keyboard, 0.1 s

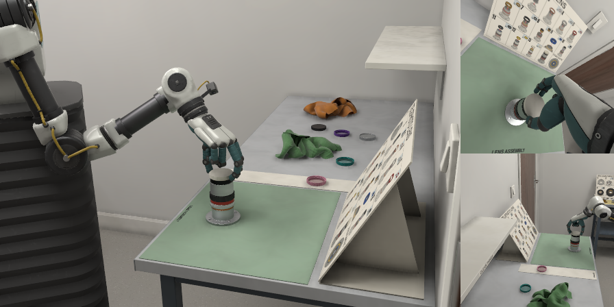R -36 481 1194, 0 100 0, 81 0 -59, 56, tips 15 11 124, 24 82 125, 6 82 125, -10 40 66, -21 39 60. Base. Camera 604, -1 34 94, 100 3 0

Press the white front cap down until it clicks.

> x5 thumb 0 -4 0 index 0 -3 0
